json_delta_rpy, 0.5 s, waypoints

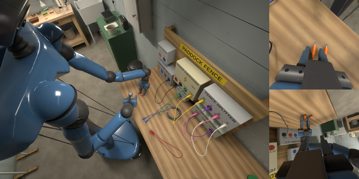R 353 -8 184, 42 71 -57, -86 50 -1, 42. L 465 81 19, -43 -26 -87, -52 85 0, 34. Base. Camera 278 -511 1024, 12 55 -83, 90 -42 -15

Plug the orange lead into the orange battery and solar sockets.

{"right": {"position": {"x": 0.0, "y": 0.1, "z": 0.5}, "rotation": {"roll": -0.1, "pitch": -0.2, "yaw": 0.0}, "grip": 0.44}, "left": {"position": {"x": -0.9, "y": 0.0, "z": -0.1}, "rotation": {"roll": 0.1, "pitch": -0.1, "yaw": 0.0}, "grip": 0.00}, "base": {"forward": -0.3, "left": 0.2, "turn_left": 0.0}}
